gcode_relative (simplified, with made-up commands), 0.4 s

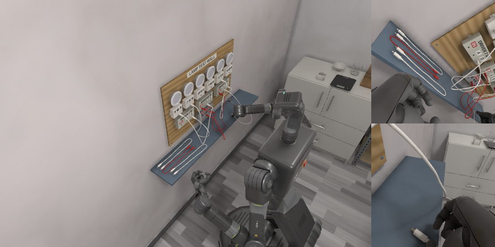R 489 -411 909, 47 -7 -88, -16 -99 0, 9, tips 18 30 106, 18 64 108, 6 44 74, -10 41 66, -21 40 59. L 314 203 1009, 7 -100 -6, -94 -9 32, 9, tips 18 -30 106, 17 -65 108, 6 -43 74, -10 -40 66, -21 -39 60. Base. Camera -183 877 2149, 50 -54 -68, -77 -64 -5

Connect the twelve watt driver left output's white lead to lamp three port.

T1 G91 G1 X6.0 Y-2.6 Z-6.1 A0.0 B0.0 C0.0 S8.8
T2 G91 G1 X0.0 Y0.0 Z0.0 A0.0 B0.0 C0.0 S9.5
